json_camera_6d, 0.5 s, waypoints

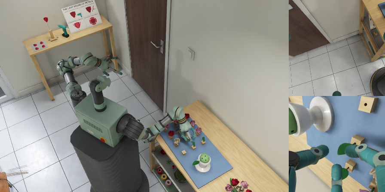R 344 319 1824, 44 87 21, 3 -25 97, 29, tips 0 -23 147, 20 12 146, -20 11 146. L -218 -201 1834, 65 18 73, 59 48 -65, 142, tips 0 82 147, 71 -41 147, -71 -41 147. Base. Camera 1708, -4 -67 -74
{"right": {"position": [0.344, 0.319, 1.824], "rotation": [-0.897, 0.422, 0.132, 0.025, -0.249, 0.968], "gripper": 0.029, "thumb": [0.000, -0.023, 0.147], "index": [0.020, 0.012, 0.146], "middle": [-0.020, 0.011, 0.146]}, "left": {"position": [-0.218, -0.201, 1.834], "rotation": [0.474, -0.856, -0.207, 0.590, 0.484, -0.646], "gripper": 0.142, "thumb": [0.000, 0.082, 0.147], "index": [0.071, -0.041, 0.147], "middle": [-0.071, -0.041, 0.147]}, "base": [0.000, 0.000, 0.000]}

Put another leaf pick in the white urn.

{"right": {"position": [0.355, 0.317, 1.844], "rotation": [-0.927, 0.307, 0.217, 0.107, -0.339, 0.935], "gripper": 0.030, "thumb": [0.000, -0.023, 0.146], "index": [0.020, 0.012, 0.146], "middle": [-0.020, 0.011, 0.146]}, "left": {"position": [-0.218, -0.201, 1.834], "rotation": [0.475, -0.855, -0.208, 0.590, 0.485, -0.645], "gripper": 0.142, "thumb": [0.000, 0.082, 0.147], "index": [0.071, -0.041, 0.147], "middle": [-0.071, -0.041, 0.147]}, "base": [0.000, 0.000, 0.000]}
